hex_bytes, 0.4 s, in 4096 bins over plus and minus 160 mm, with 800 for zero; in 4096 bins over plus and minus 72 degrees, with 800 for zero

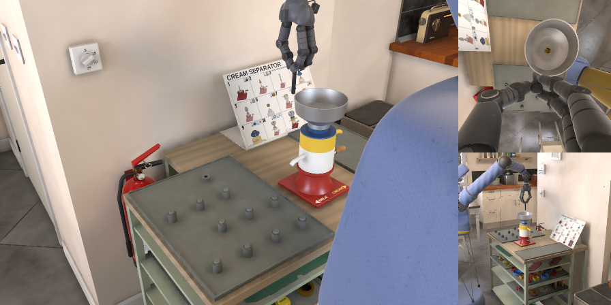R 174 411 1191, 0 100 -3, 57 -3 -82, 9, tips 0 -16 176, 15 16 178, -15 15 178. Base. Camera 849, -1 51 86, 100 3 0

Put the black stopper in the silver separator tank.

A1CA068F48007FC801FFF800800800800800800800800800800800800
